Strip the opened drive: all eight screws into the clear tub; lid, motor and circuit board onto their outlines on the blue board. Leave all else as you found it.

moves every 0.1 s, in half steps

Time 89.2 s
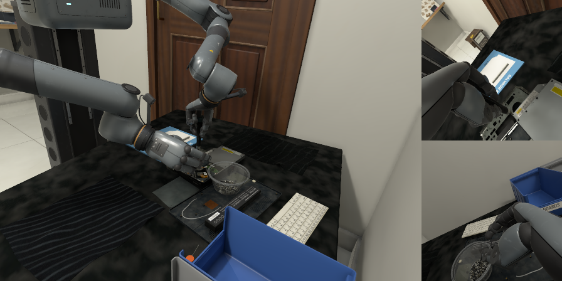C526 R504582390572550549556500417009t517529623i525564625m506544575r487540567e388513355 L501587441499600498558499419008t517467623i524442624m506442624r486457556e511503500

L499502501500480500500
L499504501500456500500
L500504503500428500500
L499504501500404500500
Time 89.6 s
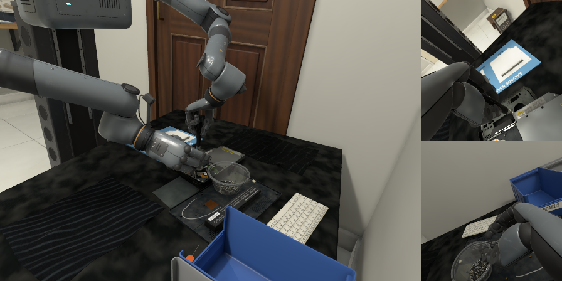C526 R504582390572550549556500417009t517529623i525564625m506544575r487540567e388513355 L501588441500600498586499449008t517467623i524442624m506442624r486457556e510504505

L499504501500392500500e492500576
L497502503500390500500
L497502500500390500500
L496502499499388499500
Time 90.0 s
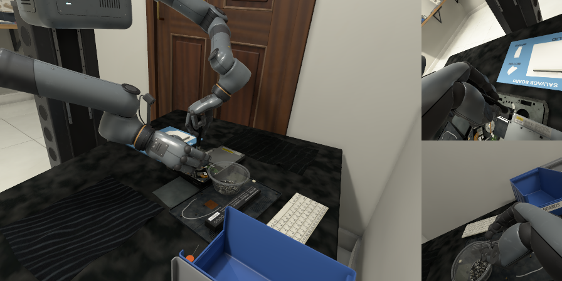C526 R504582390572550549557500418009t517529623i525564625m506544575r487540567e388513355 L500587441502600499596499529008t517467623i524442624m506442624r486457556e508504522

L497502497499388499500
L497502497499390499500
L497502497499398499500
L497502497499408499500
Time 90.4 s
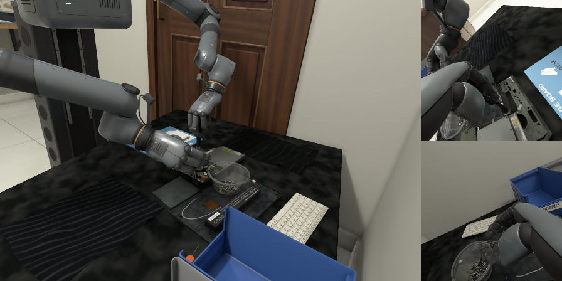C526 R504582390572550549557500418009t517529623i525564625m506544575r487540567e388513355 L500587441503600501547498588008t517467623i524442624m506442624r486457556e501502539

L501502499497408500500
L504502501497408500500e414568550
L503502503499402499500
L500502503500394497500
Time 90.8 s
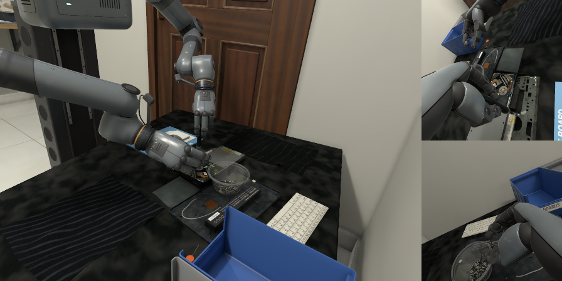C526 R504582390572550549556500417009t517529623i525564625m506544575r487540567e388513355 L500587440501600501478499598008t517467623i524442624m506442624r486457556e485514549

L499502501500390494500
L499502499501388496500
L497504497500386497500
L500504497501386496500t505463481i498520490m500518489
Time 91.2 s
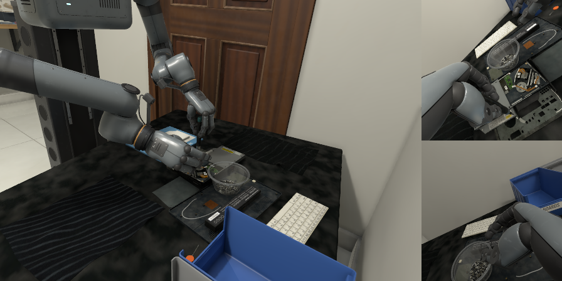C526 R504582390572550549556500417009t517529623i525564625m506544575r487540567e388513355 L501586440500600501413499549008t517467623i524442624m506442624r486457556e454536540

L499504499503386497500
L500504500503390497500e447536389
L500498500501410499500e494520415
L503492500501440499500e515508448
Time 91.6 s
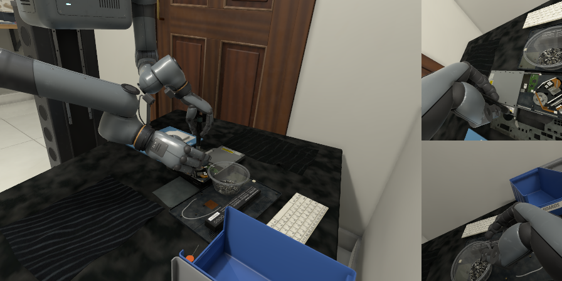C526 R504582390572550549556500417009t517529623i525564625m506544575r487540567e388513355 L501586440499600501402499480008t516466623i524442624m506442624r486457556e442545519

L501490499503504500500e526498508
L497494497503572503500e542482572
L497498500501606507500
L500498500500612508500e572454604
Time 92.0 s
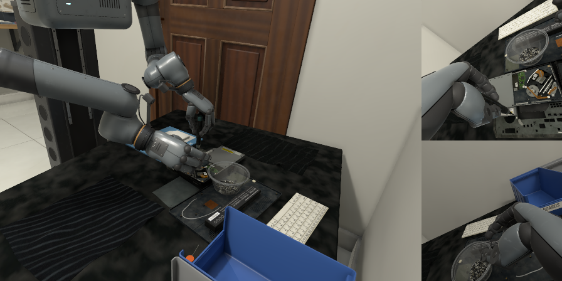C526 R504582390572550549556500417009t517529623i525564625m506544575r487540567e388513355 L501585440498600504405496530008t516466623i524442624m506442624r486457556e451541530

L501498499499616507500
L503496500496616507500e605420584
L504496504494614506500
L506498506494616506500
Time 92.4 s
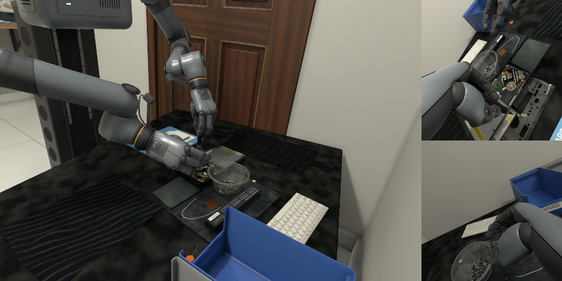C526 R504582390572550549556500417009t517529623i525564625m506544575r487540567e388513355 L501585440499600505461495592008t516466623i524442624m506442624r486457556e473525547

L506498503494608506500
L506496497494598506500
L501494496494596506500
L496494496494594506500
